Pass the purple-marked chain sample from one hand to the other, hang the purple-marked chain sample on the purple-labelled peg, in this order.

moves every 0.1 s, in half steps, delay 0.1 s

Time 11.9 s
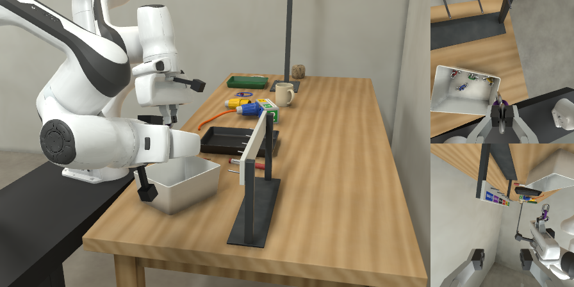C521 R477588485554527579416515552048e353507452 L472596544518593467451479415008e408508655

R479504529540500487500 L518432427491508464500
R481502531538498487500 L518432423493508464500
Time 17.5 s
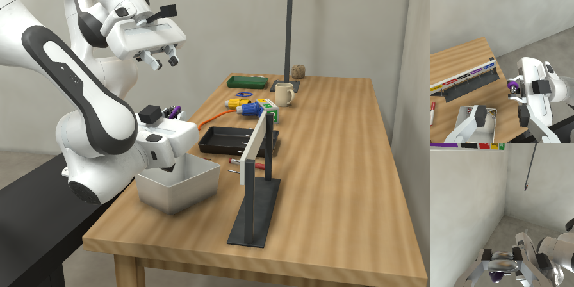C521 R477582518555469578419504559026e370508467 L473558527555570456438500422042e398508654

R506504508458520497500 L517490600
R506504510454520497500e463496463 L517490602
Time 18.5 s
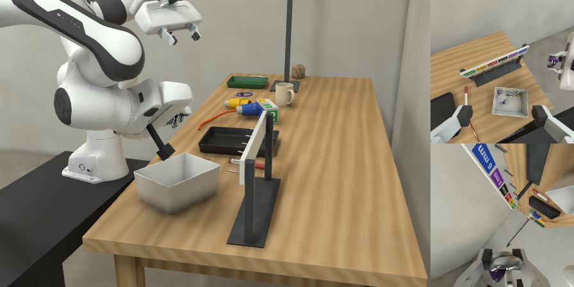C521 R481585522575529559439565545026e360506462 L481552580555571455437500422080e382535694

R514514510448500498500
R514518512450498499500
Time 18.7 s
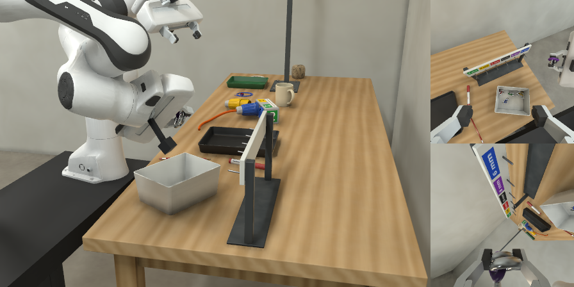C521 R483587524575539553440574531026e362506466 L482551583555571456438500422080e381537696

R514518510450496499500
R514518510450492497500
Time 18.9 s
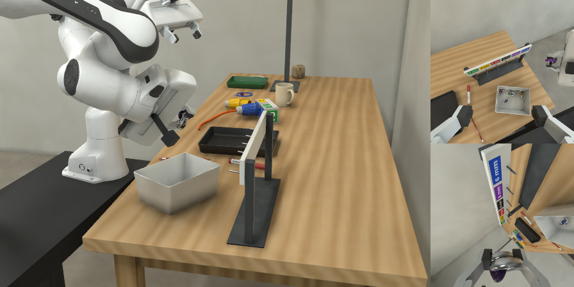C521 R484588524575546547440578520026e365507470 L482551583555571456438500422080e381537696

R516520510450490497500
R518524509452488499500e535516551 L500500500
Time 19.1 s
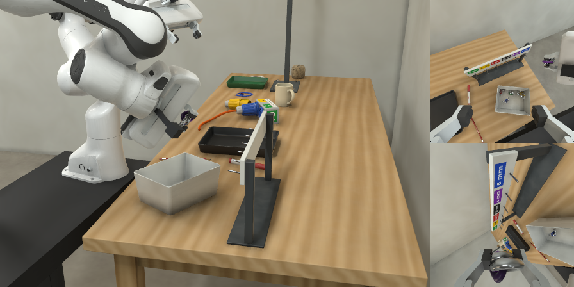C521 R485590526574556537441581498026e368508475 L482551583555571456438500422080e380537695

R516524512452486499500
R514524514452484497500
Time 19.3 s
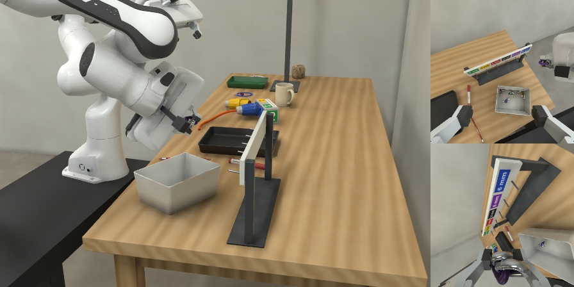C521 R487593527572562531441578480026e373510480 L482551583555571456438500422080e380537695

R526520505452484495500
R522526509452482497500
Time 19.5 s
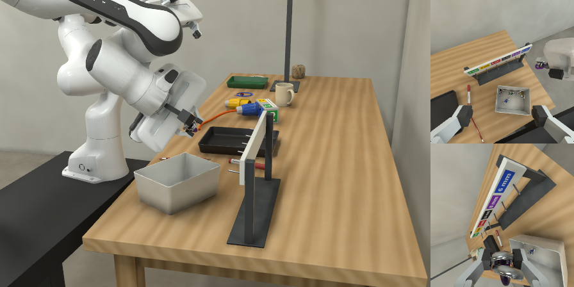C521 R488595527572565525443575466026e375512487 L482551583555571456438500422080e380537695

R520526511454480495500
R522528509454480495500
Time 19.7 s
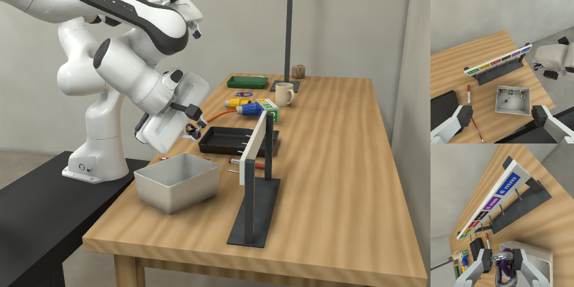C521 R491598529570569516448566445026e377515493 L482551583555571456438500422080e380537695

R522530507454480493500e519532551
R522532509454480493500e518536554
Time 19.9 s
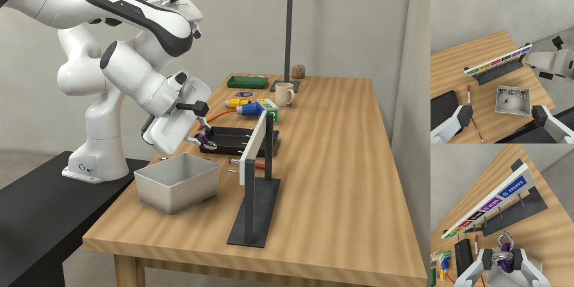C521 R493601529570570509454555431026e380518499 L482551583555571456438500422080e380537695

R524530511454482493500
R524530509452482493500
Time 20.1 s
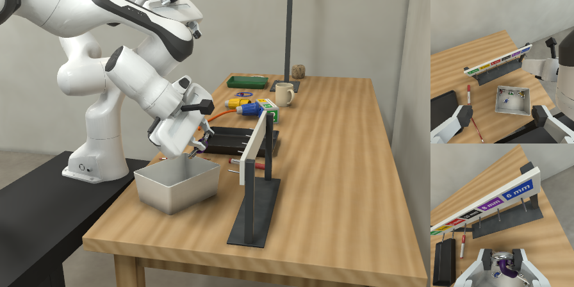C521 R495604530571570505459546421026e382521504 L482551583555571456438500422080e380537695

R522532509452482493500
R520530507456484493500
